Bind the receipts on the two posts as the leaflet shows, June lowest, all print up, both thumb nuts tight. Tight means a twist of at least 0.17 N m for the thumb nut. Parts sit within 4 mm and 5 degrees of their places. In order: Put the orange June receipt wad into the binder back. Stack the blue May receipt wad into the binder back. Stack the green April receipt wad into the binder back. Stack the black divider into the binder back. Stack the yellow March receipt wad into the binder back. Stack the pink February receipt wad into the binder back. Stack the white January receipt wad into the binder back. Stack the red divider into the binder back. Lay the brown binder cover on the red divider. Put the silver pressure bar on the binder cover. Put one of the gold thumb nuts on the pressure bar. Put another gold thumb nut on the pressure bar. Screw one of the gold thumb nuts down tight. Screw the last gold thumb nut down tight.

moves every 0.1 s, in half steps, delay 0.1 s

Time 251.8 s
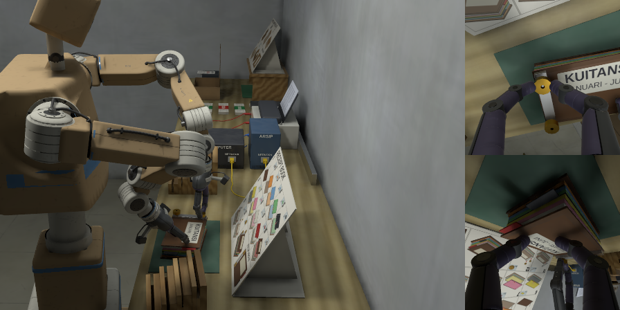C522 R467701579546576546430500571034t500475646i500525647e476613522 L481699613500600500466500406017t500518645i500484646e454593645

L499496498500608500500e502492492
L499496498500568500500
L497496499500526500500
Ri500501501
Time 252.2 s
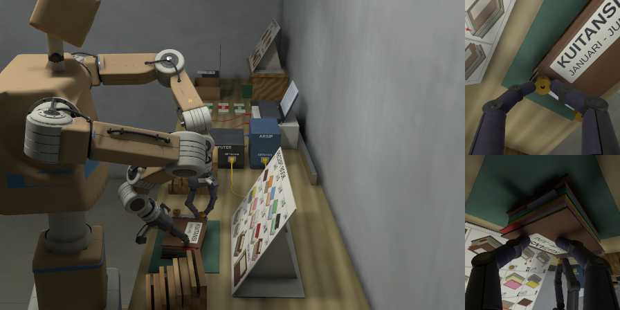C522 R467701579546576545430500571034t500475646i500525646e476614522 L481699613500600500418500443017t500518645i500484646e454592644

hold
hold
Rt500498500
Ri500500501
L499494498
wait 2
Ri500501501 L499496498500498500500t500488495i500520491
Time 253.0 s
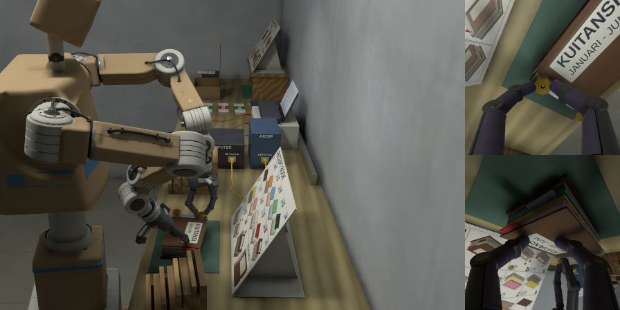C522 R467701580546576546430500571034t500474646i500524646e476613523 L481699613500600500418500443017t500518645i500484646e454592644

Rt500500501 L499494498500494500500t500496499i500507498
L497494499500482500500t500501500i500499500
L497494499500466500500t500503500i500497500
Ri500501501 L499494498500436500500t500505500i500495500
